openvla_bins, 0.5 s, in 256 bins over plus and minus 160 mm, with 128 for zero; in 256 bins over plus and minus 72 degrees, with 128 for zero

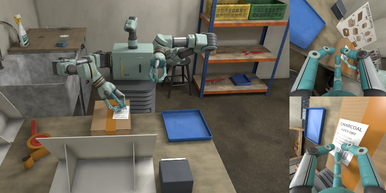R -120 51 1283, 63 74 26, -74 46 49, 20, tips 0 -18 146, 15 10 146, -16 8 147. L 59 -93 1317, -13 90 -41, -9 -42 -90, 18, tips 0 17 146, 15 -8 146, -15 -9 147. Base. Camera 1695, 0 -85 -53

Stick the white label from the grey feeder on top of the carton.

128 128 128 128 128 128 54 128 128 128 128 128 129 128 129 128 127 128 128 128 128 128 32 128 128 128 128 128 128 128 128 128 128 128 128
